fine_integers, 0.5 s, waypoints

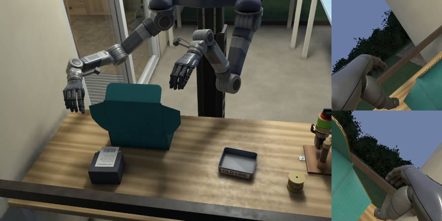R 677 -390 236, 59 31 -74, 66 34 67, 73, tips 15 3 124, 21 91 125, 4 90 125, -12 91 122, -28 91 108. L 567 -1 323, 53 -13 -84, -82 16 -55, 72, tips 15 -3 124, 21 -90 126, 4 -91 126, -12 -91 122, -27 -90 109. Camera 1606 329 1030, -75 -28 -60, -29 95 -9
67748,-38997,23610,13700,22461,8635,7266,1547,290,12419,2077,9064,12539,384,9049,12510,-1196,9127,12173,-2766,9148,10843,56665,-107,32290,-17225,21052,-6534,7195,1497,-343,12450,2073,-9024,12571,401,-9052,12568,-1248,-9085,12161,-2700,-9036,10876

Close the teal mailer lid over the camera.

67723,-39025,23597,13704,22461,8637,7317,1539,279,12416,2071,9058,12542,380,9028,12508,-1200,9106,12174,-2784,9229,10809,62858,2694,24777,-15584,21197,-7724,7219,1508,-276,12442,2070,-9042,12570,404,-9070,12569,-1244,-9126,12157,-2712,-9228,10785
